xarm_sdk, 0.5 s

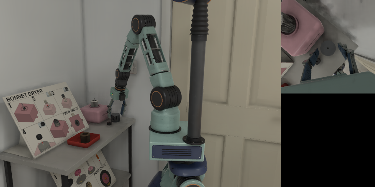R 318 -402 52, 20 -28 -94, -81 -58 0, 80. Base. Camera 87 1095 527, 5 -97 -22, -100 -5 0
arm.set_servo_cartesian([318.3, -402.4, 51.9, 179.8, -20.2, -54.2])
arm.set_gripper_position(491)
base.move(0.0, 0.0, 0.0)

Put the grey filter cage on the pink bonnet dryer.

arm.set_servo_cartesian([320.3, -405.6, 39.1, 179.8, -20.3, -54.2])
arm.set_gripper_position(319)
base.move(-0.1, 0.1, 0.0)
